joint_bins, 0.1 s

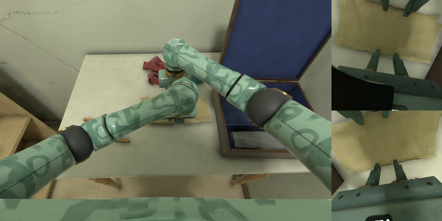R joints 63 3 -63 62 87 -114 -96, 532 -32 46, -1 0 -100, -4 100 0, 34. L joints 46 2 -67 93 67 -126 116, 428 -38 44, 27 1 -96, 4 -100 0, 34. Torso joints 345. Base. Head 0 58. Camera 133 0 566, 53 0 -85, 0 -100 0

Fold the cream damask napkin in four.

128 128 128 128 128 129 127 79 128 127 128 127 128 128 129 79 128 128 128 128 128 128
